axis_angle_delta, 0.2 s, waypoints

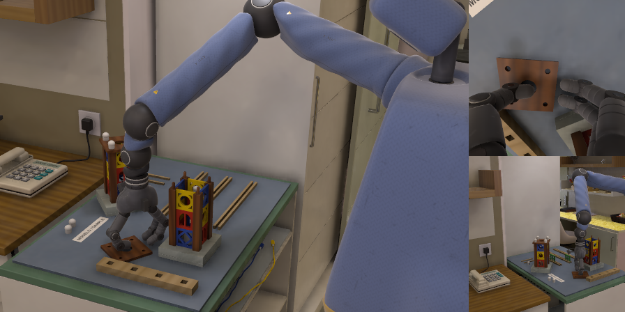R 773 39 18, 0 0 -100, -31 -95 0, 41, tips 0 -33 159, 15 31 160, -15 31 160. Base. Camera -287 1128 930, 53 -75 -39, -81 -58 4

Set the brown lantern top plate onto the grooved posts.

position: 0.0 0.0 -0.5; rotation: 0.26 -0.96 -0.10 0.2; gripper: 4.2; thumb: 0.0 0.0 0.0; index: 0.0 0.1 0.0; middle: 0.0 0.1 0.0
